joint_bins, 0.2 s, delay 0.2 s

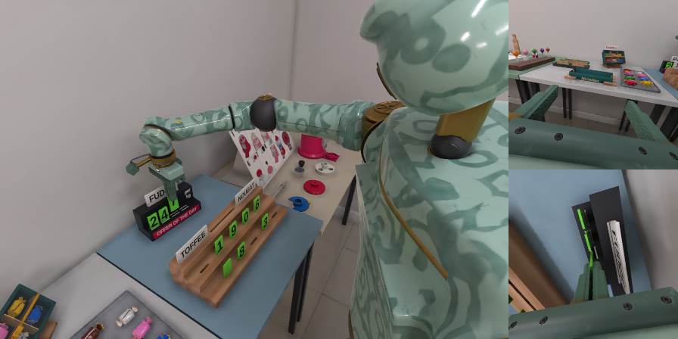R joints 95 37 -86 61 -127 102 -64, 645 -312 104, -1 0 -100, 84 -54 -1, 3. L joints -6 88 -76 121 45 103 107, 277 376 82, 97 -22 -7, -22 -97 -13, 110. Torso joints 202. Base. Camera 298 301 645, 13 -82 -56, -99 -16 0

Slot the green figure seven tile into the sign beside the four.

128 127 128 127 128 128 127 0 128 128 128 128 128 128 128 255 128 128 128 128
